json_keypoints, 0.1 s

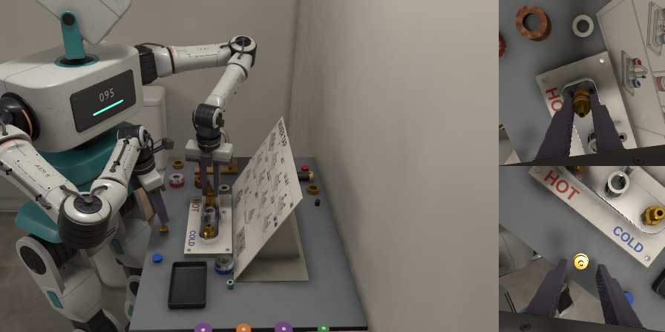R 247 35 76, 9 17 -98, 87 -50 0, 43. L 307 201 72, -2 5 -100, 94 33 0, 24. Base. Camera 894 -699 840, -38 75 -53, 88 47 3
{"right": {"points": [235.5, 14.5, 193.5, 219.4, 50.5, 75.9, 274.1, 19.2, 75.7]}, "left": {"points": [309.3, 195.1, 191.5, 327.6, 208.4, 71.7, 286.2, 193.8, 71.8]}, "base": [0.0, 0.0, 0.000]}

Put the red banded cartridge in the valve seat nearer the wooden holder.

{"right": {"points": [235.3, 14.9, 188.9, 219.2, 50.9, 71.3, 273.8, 19.6, 71.1]}, "left": {"points": [309.3, 195.1, 191.5, 325.1, 207.5, 71.7, 288.9, 194.8, 71.7]}}
